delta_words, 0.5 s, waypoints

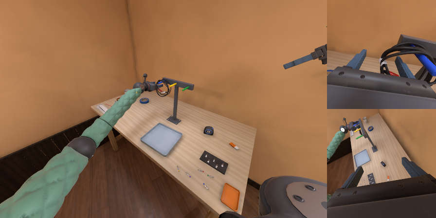R 570 100 521, -53 64 57, 78 9 62, 110. L -50 329 921, 63 13 76, 77 3 -64, 83. Camera 649, 0 54 84, 100 0 0

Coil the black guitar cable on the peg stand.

R right 0 L left 11 near 14 tipaway 0 open 2
